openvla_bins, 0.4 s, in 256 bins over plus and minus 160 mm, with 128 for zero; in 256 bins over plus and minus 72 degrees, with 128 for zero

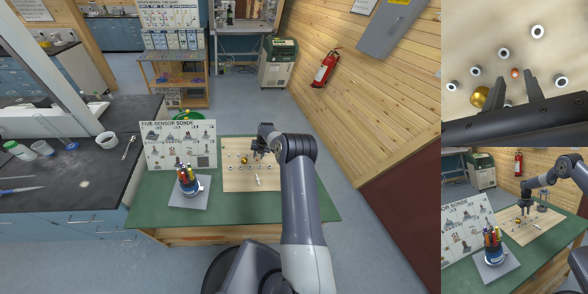R 233 59 916, 1 66 75, 97 17 -16, 33. Base. Head 33 49. Camera 774, 0 -66 -75

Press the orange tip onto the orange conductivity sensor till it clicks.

129 138 140 128 128 128 75 128 128 128 128 128
